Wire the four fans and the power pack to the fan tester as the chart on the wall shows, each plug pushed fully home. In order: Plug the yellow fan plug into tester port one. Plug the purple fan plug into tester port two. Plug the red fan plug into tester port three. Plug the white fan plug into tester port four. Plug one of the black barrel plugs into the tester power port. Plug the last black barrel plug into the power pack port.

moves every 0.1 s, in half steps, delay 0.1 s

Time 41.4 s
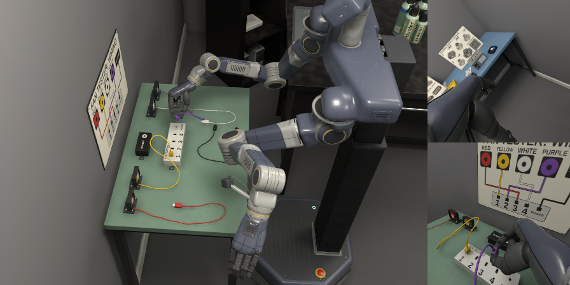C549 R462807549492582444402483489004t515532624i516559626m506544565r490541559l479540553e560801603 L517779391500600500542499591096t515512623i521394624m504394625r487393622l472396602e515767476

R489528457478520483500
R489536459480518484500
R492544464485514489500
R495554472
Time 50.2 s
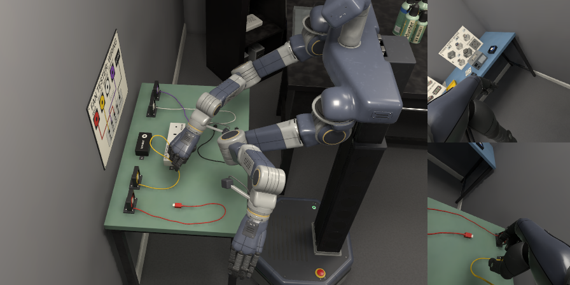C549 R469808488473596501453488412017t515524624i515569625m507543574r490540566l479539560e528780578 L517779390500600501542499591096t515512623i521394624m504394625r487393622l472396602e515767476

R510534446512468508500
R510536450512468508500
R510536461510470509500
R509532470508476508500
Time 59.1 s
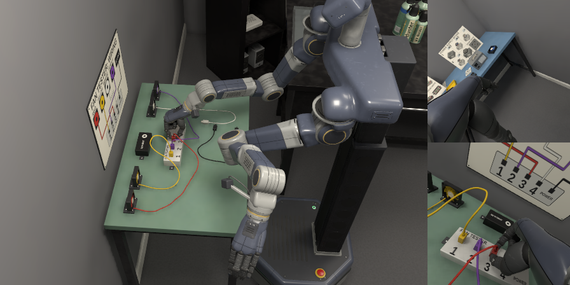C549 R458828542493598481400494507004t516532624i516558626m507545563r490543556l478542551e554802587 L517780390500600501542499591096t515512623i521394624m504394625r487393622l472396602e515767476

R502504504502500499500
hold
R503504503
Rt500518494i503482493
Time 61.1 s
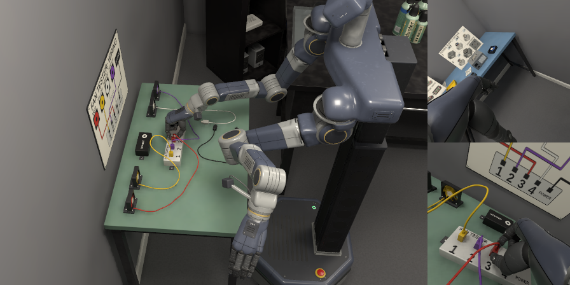C549 R458830543488597480401489508002t516535623i516559626m506545563r489543556l478542551e557804587 L518779391500600501542499591096t515512623i521394624m504394625r487393622l472396602e515767476

R508532503502500499500
hold
hold
R505532502
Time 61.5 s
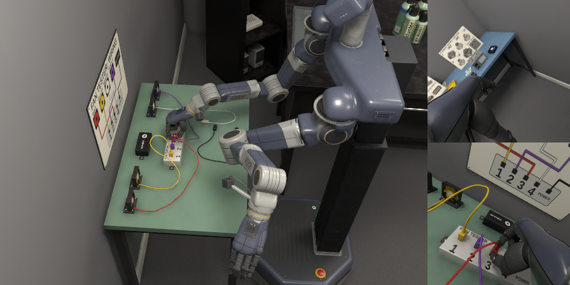C549 R458830543485597480401487507002t517536623i516559626m506545563r489543556l478542551e558805587 L518779390500600501542499591096t515512623i521394624m504394625r487393622l472396602e515767476

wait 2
R505520502t502528488i507467483m500501499r500501499l500500499
R503508501t502523491i506471486
R503504501t501520493i505474489
R503500501t500515495i503481493
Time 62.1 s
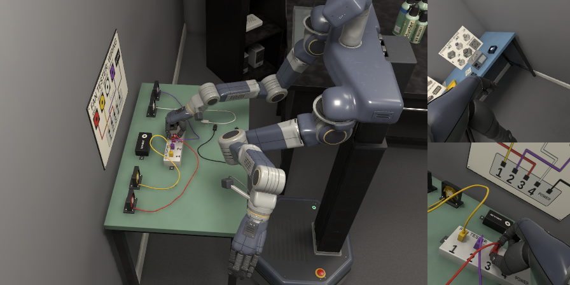C549 R458829543487597481401488507003t516534623i516559626m506546563r490543556l478542551e558804587 L517780390500600501542499591096t515512623i521394624m504394625r487393622l472396602e515767476

Rt500506498i501494498
R504500500t500500499i500501500
Rt500499500i500502500
Rt500497500i500503500
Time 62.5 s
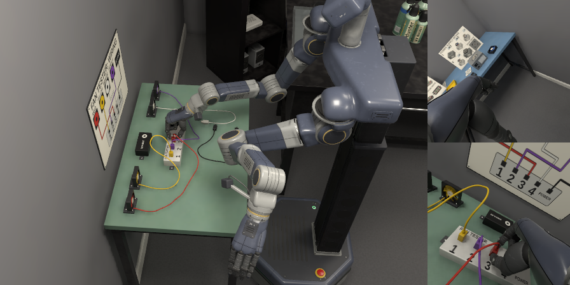C549 R458829543488597481401489507005t516533623i515561626m506546563r490543556l478542550e557804587 L517779390500600501542499591096t515512623i521394624m504394625r487393622l472396602e515767476

Rt500496500i499503499
Rt499491500i499509499m500500502r500500503l501498503
Rt499494501i499507499m500499504r500498506l501498505
Ri500504500m500498508r500497507l500499504
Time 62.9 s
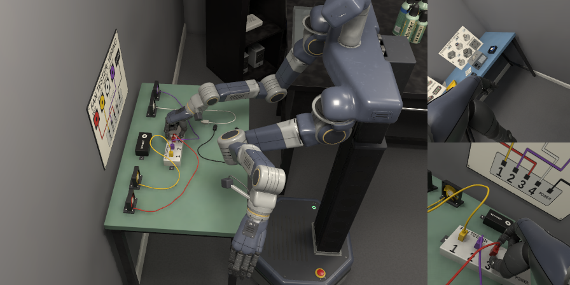C549 R458829543488597481401489507015t516527623i515567625m506546564r490543557l478541552e558804587 L517779390500600501542499591096t515512623i521394624m504394625r487393622l472396602e515767476

Rm500499505r500499504l500499505
R502496504m500498505r500500502
R510482513m500499504r500500502l501499504
R518466523500498500500r500500502l501500502
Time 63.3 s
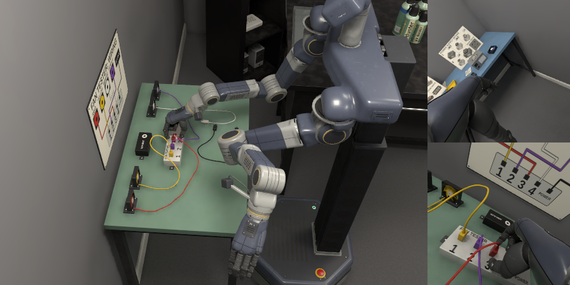C549 R458829543488597481401489507017t515525624i515570626m506543571r490541563l478539558e558804587 L517779390500600501542499591096t515512623i521394624m504394625r487393622l472396602e515767476

R521460526503488503500
R521458526509476505500m500501502r500499501
R520458522511470506500r500499501
R517458521512468508500
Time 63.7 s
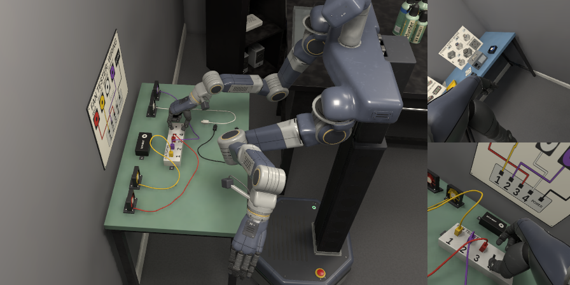C549 R463820548487598483401486494017t515525624i515570626m506543574r490541565l479539559e560805589 L517779390500600501542499591096t515512623i521394624m504394625r487393622l472396602e515767476

R517460519514468507500
R518460518514468507500
R521462519511466506500
R524464521511466506500
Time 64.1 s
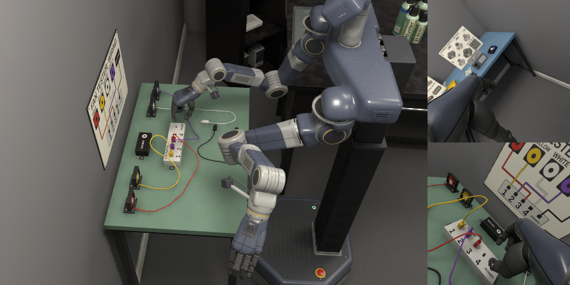C549 R466811553485598490407482469017t515525624i515570626m506543574r490540566l479539559e560804593 L517779390500600501542499591096t515512623i521394624m504394625r487393622l472396602e515767476

R527470523512468508500
R532476526512468508500
R537482528513468505500e510498524
R537488528513468505500e512498523
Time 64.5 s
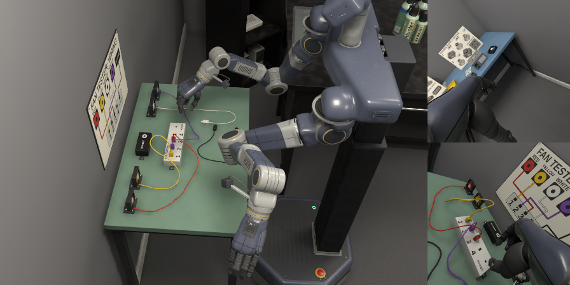C549 R473805559480598496421482442017t515525624i515570626m506543574r490540566l479539559e562804599 L517779391500600501542499591096t515512623i521394624m504394625r487393622l472396602e515767476

R537496528511468506500
R539502527511468506500
R539508527511468506500
R539512527512468508500
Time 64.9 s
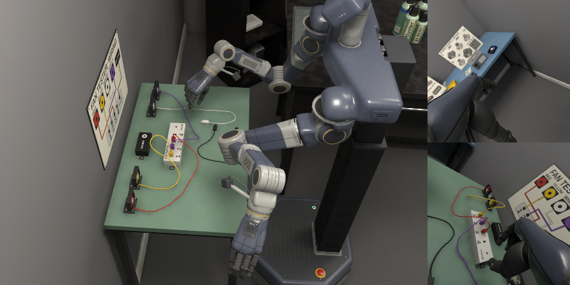C549 R480804564476597499436483425017t515525624i515570626m506543574r490540566l479539559e565804601 L517779391500600501542499591096t515512623i521394624m504394625r487393622l472396602e515767476

R539518525514468507500
R535524522513468505500
R530530520513466505500
R528534521511466506500
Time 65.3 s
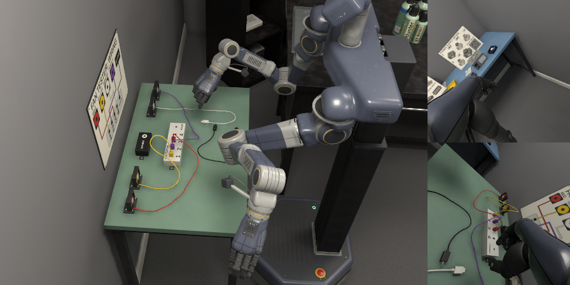C549 R488809570471596502458488410017t515525624i515570626m506543574r490540566l479539559e572806601 L517779391500600501542499591096t515512623i521394624m504394625r487393622l472396602e515767476

R525536520511468506500
R522538517514470507500
R518536512511472506500
R515530509509476505500
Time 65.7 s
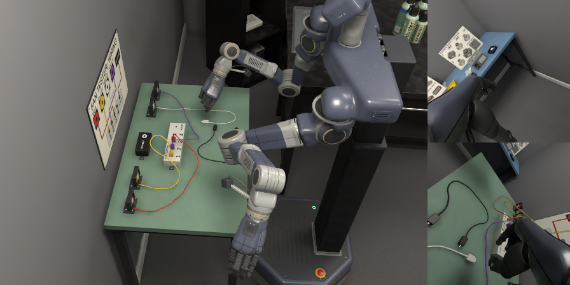C549 R492817573465594503481496402017t515525624i515570626m506543574r490540566l479539559e577808600 L517779391500600500542499591096t515512623i521394624m504394625r487393622l472396602e515767476

R509522507508482503500
R507514506505488502500
hold
hold
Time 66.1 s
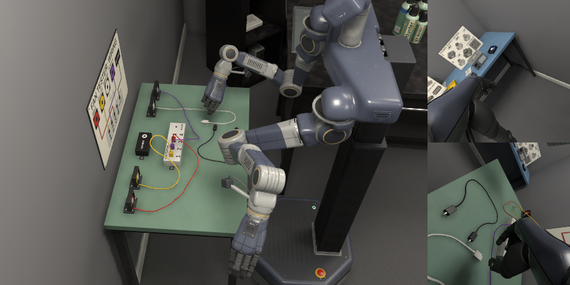C549 R494822575462593502493500400017t515525624i515570626m506543574r490540566l479539559e578808599 L517779391500600500542499591096t515512623i521394624m504394625r487393622l472396602e515767476

hold
R500514500502502510500
R498528501502502521500
R500538500503502529500
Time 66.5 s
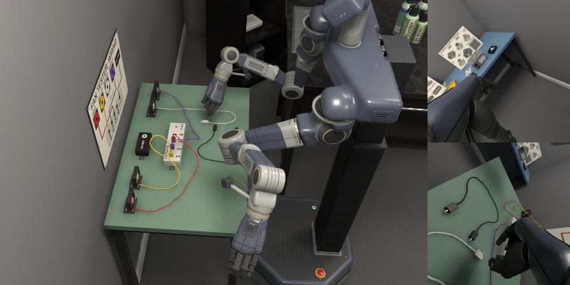C549 R493824575458591503493500400017t515525624i515570626m506543574r490540566l479539559e580809598 L517779391500600500542499591096t515512623i521394624m504394625r487393622l472396602e515767476

R500544500503502533500
R500546500503502533500
R501546502503502533500
R501542502504502524500
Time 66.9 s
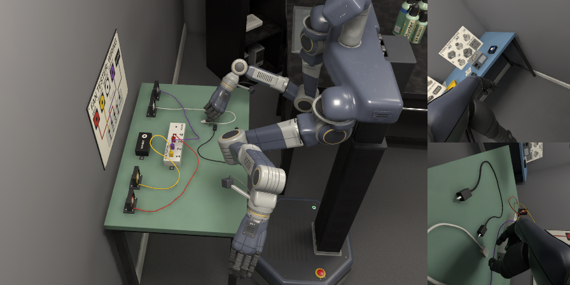C549 R492833575437578505491500400017t515525624i515570626m506543574r490540566l479539559e592812582 L517779391500600500542499591096t515512623i521394624m504394625r487393622l472396602e515767476

R501536502504502514500t500504500i500495500
R501526502501500508500t500505500i500494500
R503516501t500505500i500494500
Rt500504500i501494500
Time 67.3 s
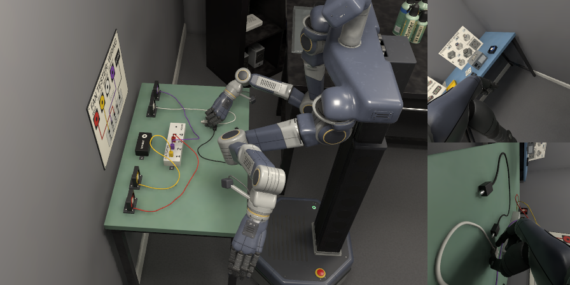C549 R491840575429570507491500400010t515529624i515565626m506543574r490540566l479539559e597811572 L517779391500600501542499591096t515512623i521394624m504394625r487393622l472396602e515767476

R503502501t501504500i501493500
Rt500504500i501492499
Rt500505500i501491499
Rt500505500
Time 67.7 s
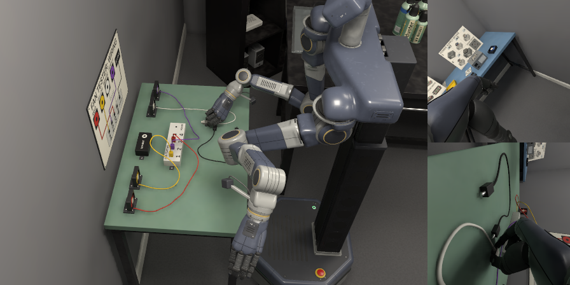C549 R491840575429570507491500400005t515532625i515561626m506543574r490540566l479539559e597811571 L517779390500600501542499591096t515512623i521394624m504394625r487393622l472396602e515767476

Rt501505498i502492497m500500499
Rt501510496i502487495m500500497r500500498l500500498
Rt502514495i503482493r500500497l501500497
Ri503483494m500500497
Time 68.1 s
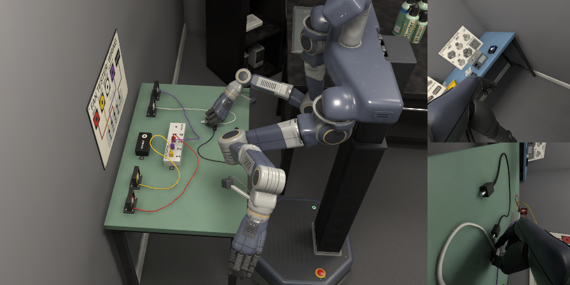C549 R491840575429570506491500400003t515534624i515560626m506544573r490540565l479539558e597811571 L517779390500600501542499591096t515512623i521394624m504394625r487393622l472396602e515767476

R502500504m500500497r500500497l501501497
R501488502498502496500m500500497r500500497
R498474501496504495500m500500497l500500498
R497464499490510491500t501509497i502489496m500500497r500501497l500500498
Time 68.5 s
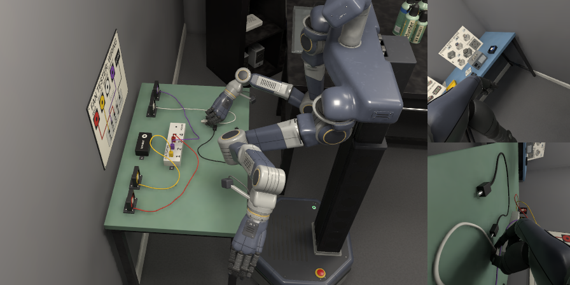C549 R491839575430571507490499401003t515533624i516559626m506544569r490540561l479540555e597812572 L517779391500600501542499591096t515512623i521394624m504394625r487393622l472396602e515767476

R497460499482516484500t500506499i501492498m500500497l500500498
R495458498477520481500m500500497r500501498l500501498
R495456498475522482500t501507498i501493498m500501498r500501499
R492456497475522482500
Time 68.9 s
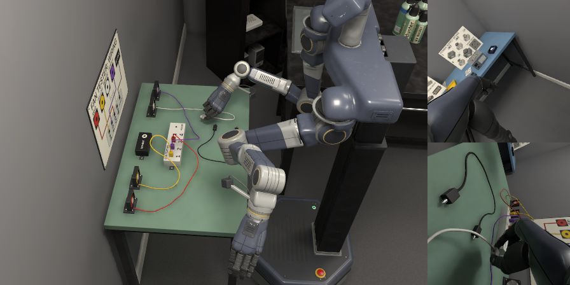C549 R490830574440580505476488404005t515532625i516559626m507544565r490541558l479540553e594812577 L517779391500600501542499591096t515512623i521394624m504394625r487393622l472396602e515767476

R492458497475522482500
R490458498475522480500
R490460496476522479500e474496547
R487460495477522481500
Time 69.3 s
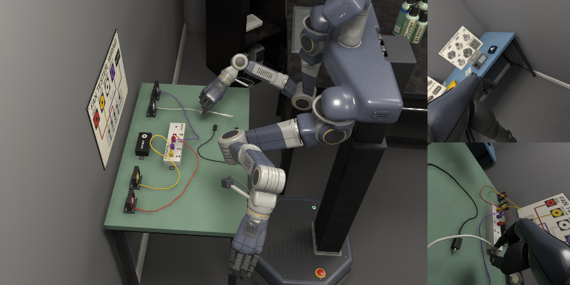C549 R488821573453588498458475413005t515532624i516559626m507545565r490542558l478541552e590812585 L517779391500600501542499591096t515512623i521394624m504394625r487393622l472396602e515767476

R487460495475522482500
R485462491475522482500
R481464491475522482500
R478468489475522480500
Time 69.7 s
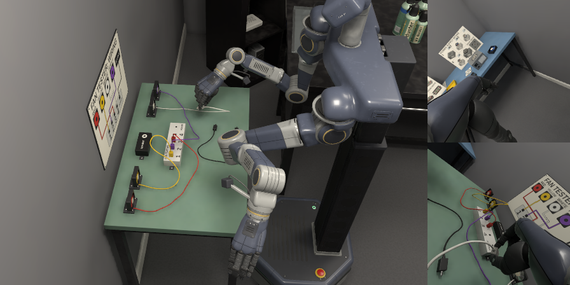C549 R485813571466593488440468427005t515532624i516559626m507545565r490542558l478541552e584810593 L517779391500600500542499591096t515512623i521394624m504394625r487393622l472396602e515767476

R478470488475522480500
R474474485475522482500
R472478484475522482500
R471484482477522481500
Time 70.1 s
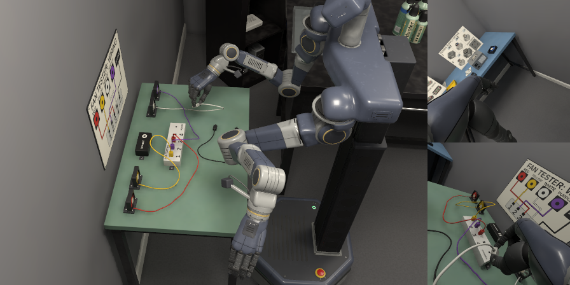C549 R479807567478594473422467447005t515532624i516559626m507545565r490542558l478541552e574807600 L517779391500600500542499591096t515512623i521394624m504394625r487393622l472396602e515767476

R469488483477522481500
R467492483475522480500
R468498481475522482500
R470502480475522482500
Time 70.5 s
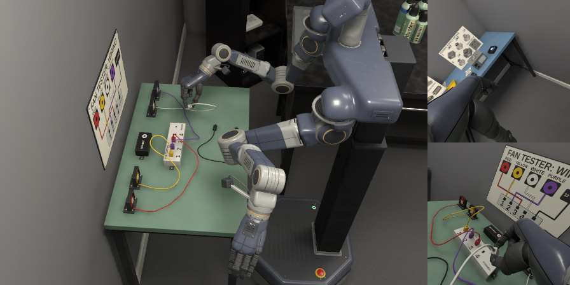C549 R472805563486591461411471464005t515532624i516559626m507545565r490542558l478541552e569805601 L517779391500600500542499591096t515512623i521394624m504394625r487393622l472396602e515767476

R468504481475522482500
R468510481477522481500
R471516482477522481500
R474522485475522482500t502508498
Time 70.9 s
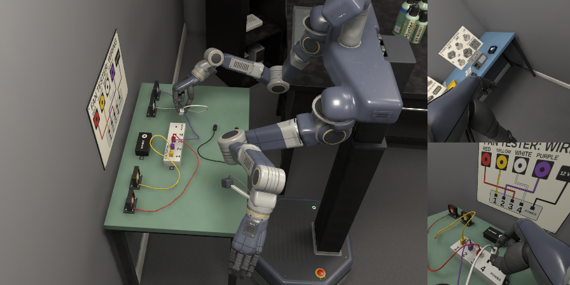C549 R465807558491584447403480485005t515532624i516559626m507545565r490542558l478541552e564804601 L517779391500600500542499591096t515512623i521394624m504394625r487393622l472396602e515767476

R478526488475522482500
R483532490477522481500
R488538492478520483500
R491546493485514489500
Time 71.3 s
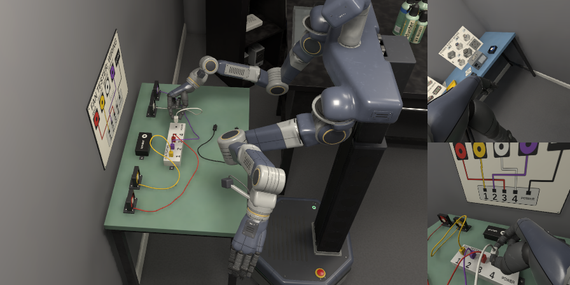C549 R460814554493573432400495505005t516532624i516559626m507545565r490542558l478541552e563805597 L517779391500600500542499591096t515512623i521394624m504394625r487393622l472396602e515767476

R491552495493508494500
R497544497
R502530499500500500500
R503514501i500494498
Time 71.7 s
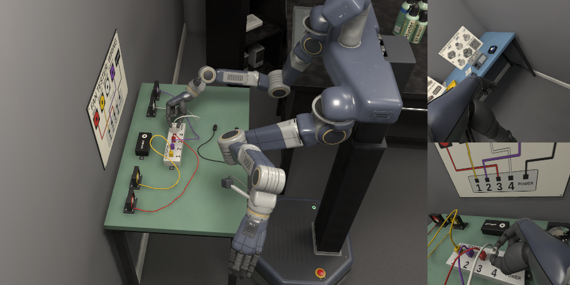C549 R458823553493571430400499509005t516532624i516559626m507545565r490542558l478541552e564805595 L517779391500600500542499591096t515512623i521394624m504394625r487393622l472396602e515767476

hold
hold
Ri501493498
R502500499501500502500
R504502498499500509500
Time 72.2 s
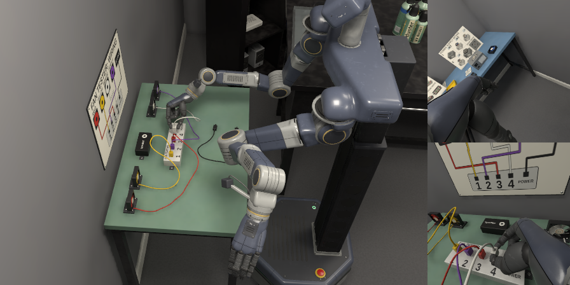C549 R458824553493571430400498509005t516533624i516559626m507545565r490542558l478541552e564806595 L517779391500600501542499591096t515512623i521394624m504394625r487393622l472396602e515767476

R507506497501500517500
R508510499501500519500
R508512499502500514500
R504510500501500508500
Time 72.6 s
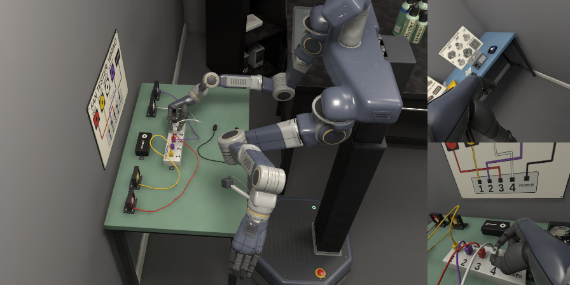C549 R459826552485570430401487508005t516533624i516559626m507545565r490542558l478541552e569808593 L517779391500600501542499591096t515512623i521394624m504394625r487393622l472396602e515767476

R503508501
R503506501498500501500
R504506500502500499500
R506504498514500496500t500508498
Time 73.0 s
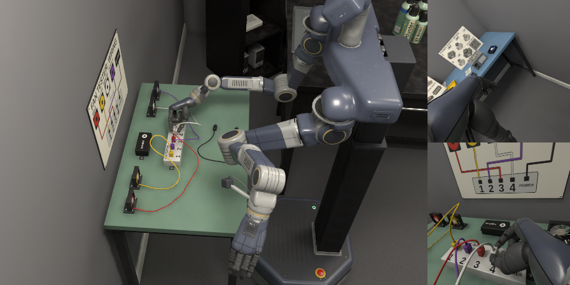C549 R459828553483570430402484508005t516533624i516559626m507545565r490542558l478541552e571808592 L517779391500600500542499591096t515512623i521394624m504394625r487393622l472396602e515767476

R504500494523502493500t500510497i501491497r500501499l500501500
R501498493529504492500t501511497i502489497m500500499l500501499
R500500496531504491500t501512496i502488496m500500498e476490510
R500500496531504491500t501514496i502487496r499501499
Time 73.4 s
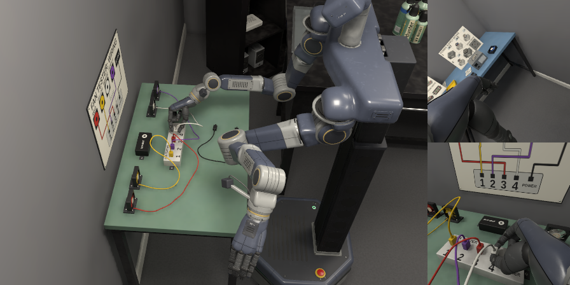C549 R459828552485582444401487508004t516533624i516559626m507545564r490543557l478541552e569808592 L517779390500600501542499591096t515512623i521394624m504394625r487393622l472396602e515767476

R499500498531502491500t501515495i502485495
R501502497531502491500
R501502497533502491500r500500499
R501502497533502491500
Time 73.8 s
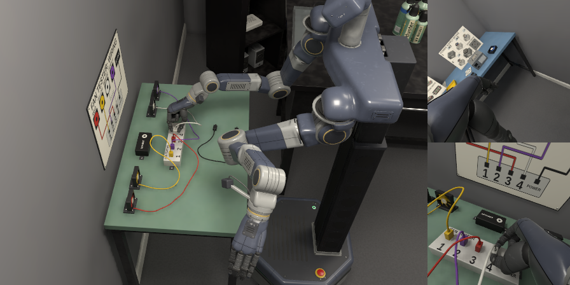C549 R459828552489593465401491507004t516534624i516559626m507545563r489543556l478542551e563805594 L517779390500600501542499591096t515512623i521394624m504394625r487393622l472396602e515767476

R499504498529504492500
R500504500519502494500
hold
hold
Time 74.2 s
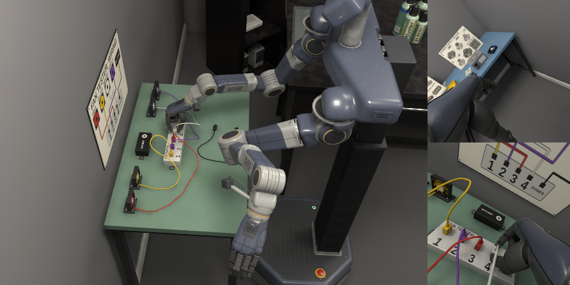C549 R458828552493598481400494507004t516534624i516559626m507545563r490543556l478542551e556803593 L517779390500600501542499591096t515512623i521394624m504394625r487393622l472396602e515767476

hold
R503506507494502500500t502524491i504476490m500500501r500500501
R504508509487502501500t504535483i507465481
R506510508491504499500t504537481i507463479
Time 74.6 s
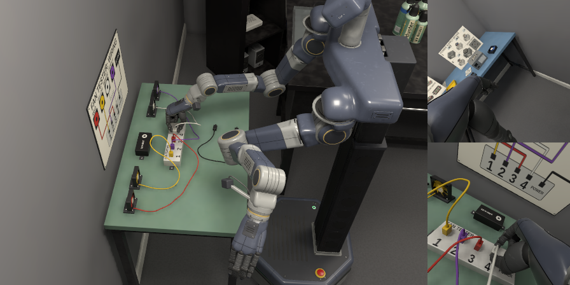C549 R459828552492597478400494508003t516534624i518559626m507545563r490543556l478542551e557803593 L517779390500600501542499591096t515512623i521394624m504394625r487393622l472396602e515767476

R506510504i505462478m500500499r500500499
R502512504502498499500t505536481i507462478
R500514504502494499500
R504516505502500499500
